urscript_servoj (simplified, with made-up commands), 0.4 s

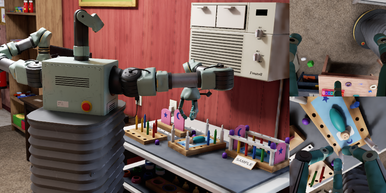R joints 119 81 -118 122 -121 108 21, 353 -423 169, 0 -1 -100, -97 26 0, 21, tips 0 -18 147, 16 9 147, -16 9 146. L joints 98 71 -71 118 -133 146 -99, 369 372 288, 0 0 -100, 0 -100 0, 142, tips 0 82 147, 71 -41 147, -71 -41 147. Torso joints 315. Base. Camera -1393 -652 669, 94 25 -23, 26 -97 2
right: servoj([2.0807, 1.4128, -2.0569, 2.1297, -2.1048, 1.8810, 0.3585])
right: rq_move(218)
right: set_thumb([0.000, -0.018, 0.147])
right: set_index([0.016, 0.009, 0.147])
right: set_middle([-0.016, 0.009, 0.146])
left: servoj([1.7044, 1.2386, -1.2364, 2.0512, -2.3264, 2.5511, -1.7217])
left: rq_move(0)
left: set_thumb([0.000, 0.082, 0.147])
left: set_index([0.071, -0.041, 0.147])
left: set_middle([-0.071, -0.041, 0.147])
set_torso([0.315])
set_base([0.000, 0.000, 0.0000])

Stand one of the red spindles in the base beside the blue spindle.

right: servoj([1.9194, 1.1129, -1.9316, 2.2568, -2.0164, 1.7325, 0.8419])
right: set_index([0.015, 0.009, 0.147])
right: set_middle([-0.016, 0.009, 0.147])
